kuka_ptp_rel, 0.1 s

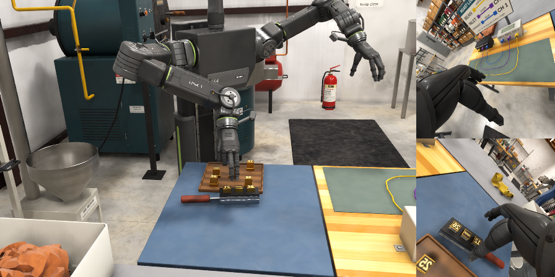R joints 106 52 -127 118 48 -73 113, 510 -261 105, 1 1 -100, 82 -57 1, 80, tips 13 -7 104, 20 86 105, 6 86 106, -9 34 52, -18 33 47. L joints -26 117 32 117 85 -55 49, 502 306 289, 0 0 -100, -100 0 0, 81, tips 13 10 103, 18 -89 104, 3 -89 105, -11 -90 102, -24 -88 86. Torso joints 712. Base. Camera 1324 -850 598, -79 49 -37, 54 84 -4

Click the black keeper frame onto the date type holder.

R: PTP_REL {A1 1.78, A2 2.31, A3 0.36, A4 1.64, A5 0.95, A6 -1.05, A7 -1.84}
R: GRIP(80.6)
R: SET_ring({ring_x 0.1, ring_y -0.5, ring_z 1.6})
L: PTP_REL {A1 -0.05, A2 0.02, A3 0.00, A4 -0.05, A5 0.02, A6 0.03, A7 -0.03}
